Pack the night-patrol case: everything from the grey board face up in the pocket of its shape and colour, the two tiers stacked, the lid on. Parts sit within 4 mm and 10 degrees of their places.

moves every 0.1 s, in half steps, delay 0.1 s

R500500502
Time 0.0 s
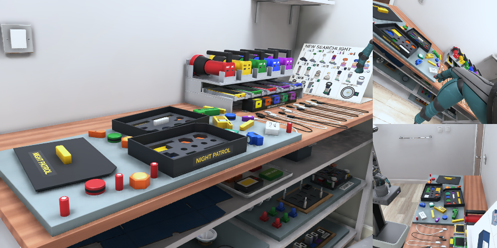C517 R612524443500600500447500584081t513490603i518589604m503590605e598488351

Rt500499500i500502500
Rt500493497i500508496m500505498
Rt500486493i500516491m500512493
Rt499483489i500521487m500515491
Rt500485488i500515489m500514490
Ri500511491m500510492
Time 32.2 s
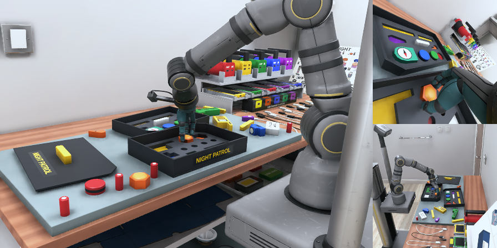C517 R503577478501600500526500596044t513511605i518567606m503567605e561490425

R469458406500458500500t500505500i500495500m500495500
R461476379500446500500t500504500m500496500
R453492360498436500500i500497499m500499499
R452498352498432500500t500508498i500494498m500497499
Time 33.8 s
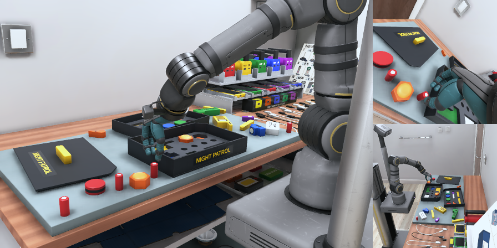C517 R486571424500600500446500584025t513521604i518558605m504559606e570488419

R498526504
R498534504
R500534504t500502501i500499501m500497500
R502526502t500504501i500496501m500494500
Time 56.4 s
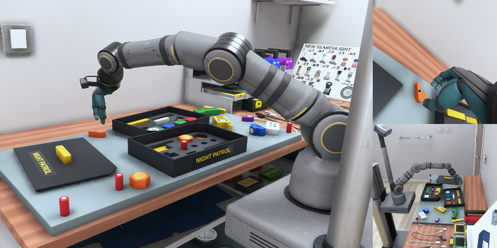C517 R440571490500600500451500587033t512517604i518562605m504562605e524518430

R502498502
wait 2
R502514502
R502528500
R502538500
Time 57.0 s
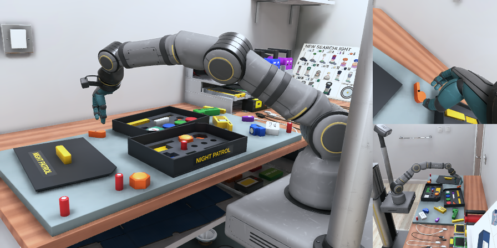C517 R440571490500600500451500587033t512517604i518562605m504562605e524518431

R500536500
R500530502
R500526502t500503500i500497500m500497500
R500520500t500505500i500495500m500495500
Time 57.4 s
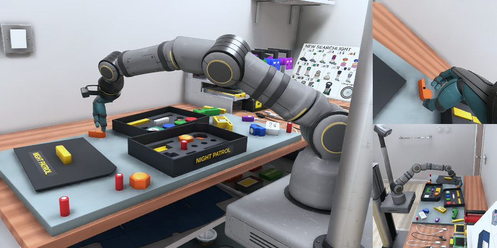C517 R440577490500600500451500587033t512517604i518562605m504562605e523520430

R502516500i500495500
Rt500504500i500495500m500495500
Rt500504500i500495500m500495500
Ri500495500m500495500
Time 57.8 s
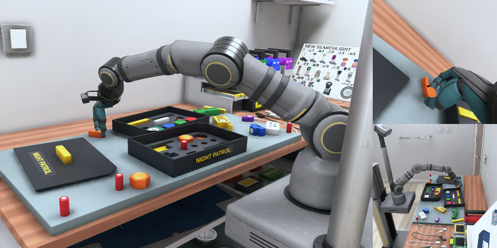C517 R440581490500600500451500587024t513521604i518557605m504557605e523521430

R502496502t500499500i500499500m500495500
R502484502t500503499i500497499m500500499
R507466505500498500500t501509498i500495498m500499499
R522442518500488500500t501514497i500493498m500499499
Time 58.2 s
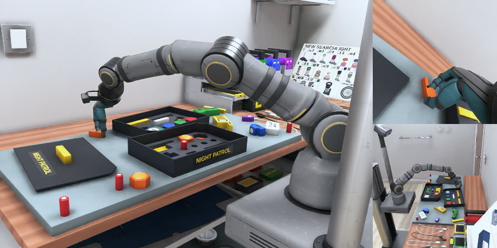C517 R440580490500600500451500587021t513521605i518555606m504553606e523520430

R543430534500476500500t501510498i500495499
R576442561498458500500i499494499m500497499
R604464583498442500500t501509498i499493498
R623486597500430500500
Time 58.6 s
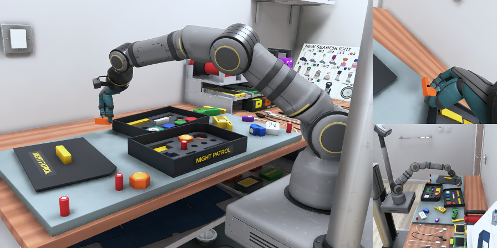C517 R446570495500600500441500581019t513523604i518555606m504555605e529512433

R632494601500424500500t501511497i500492497m500496498
R634496602502422500500t501512496i500491497
R636496606500422502500t501513496
R634496606500422502500m500496499
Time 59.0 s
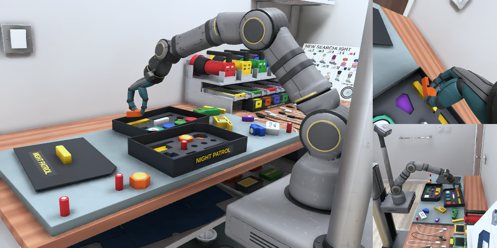C517 R468569511501600500413501549018t513523604i518554605m503554605e547503449

R632500605500424502500
R615510592500434500500
R595522574500446500500
R560534547500464500500
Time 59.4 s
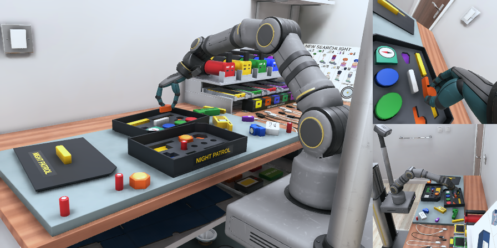C517 R490569529500600500400500506018t513523604i518554605m503554605e558509465

R534540525500480500500
R513530509
R504516504
hold
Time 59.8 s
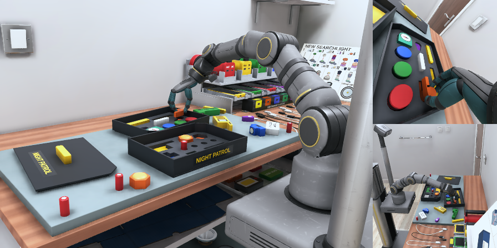C517 R498575535500600500401500490018t513523604i518554605m503554605e560517473

hold
R500500500
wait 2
R498500498
hold
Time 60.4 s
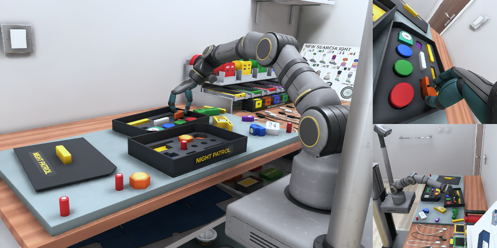C517 R498575536500600500401500490018t513523604i518554605m503554605e560517473

hold
R500500498
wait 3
R500498502498498500500
R500500502496496500500
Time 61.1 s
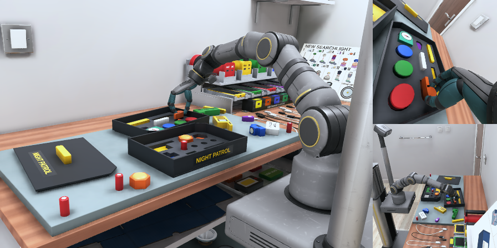C517 R498575535500600500401500490018t513523604i518554605m503554605e560517473

R500504504494496501500
hold
R500506502
R502508500
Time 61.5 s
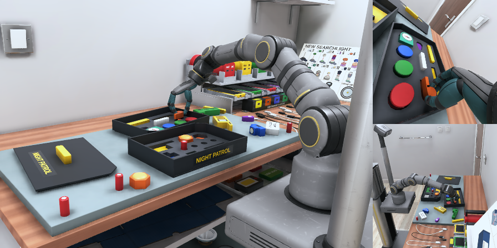C517 R498576535500600497401499488018t513523604i518554605m503554605e559519474

R502510500
R500508500
R500508500
R500508500
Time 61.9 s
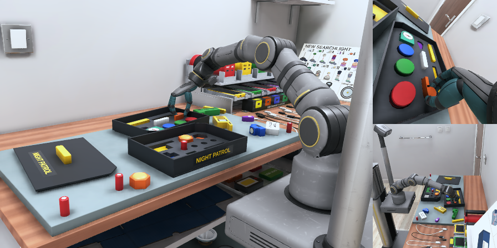C517 R498578535500600497401499488018t513523604i518554605m503554605e559520474

hold
hold
R500500500
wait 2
Rt500507498i499496499m500498499
Rt500501500i500499500m500499500
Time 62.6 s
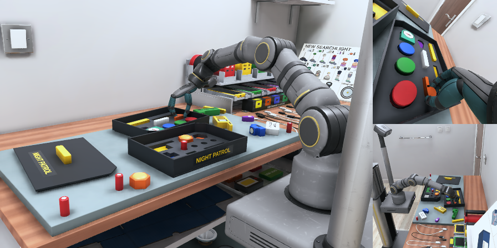C517 R498579535500600497401499488018t513523604i518554605m503554605e559520474

Rt500499500i500501500m500501500
Rt500498500i500502500m500502500
Rt500498500i500502500m500503500
R502496500t500497500i500503500m500503500
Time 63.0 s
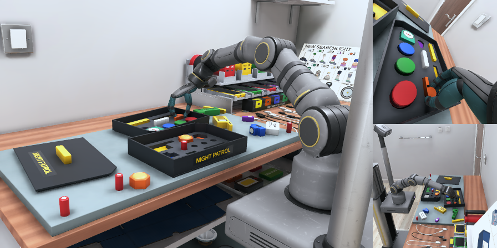C517 R498579535500600497401499488021t513522604i518556605m503555605e559520474

R502484500t500494500i500504500m500506500
R504470500i500504500
R516458497500498500500t500497500
R534456493i500502500m500502500
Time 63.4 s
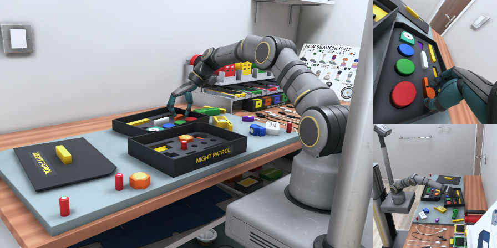C517 R498577535500600497401499488030t512517604i518560605m503560605e559519474

R563468488t500494500i500507500m500507500e530454475
R589482484502500500500t500491500i500510500m500510500
R612496478504500500500
R624498475504498500500
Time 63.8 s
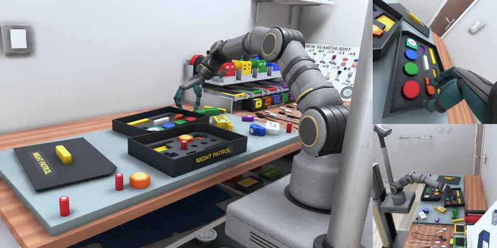C517 R507571534500600498401499487042t512513604i518566605m503567605e564512471

R618500475
R604500479
R575500485
R551500489500498498500
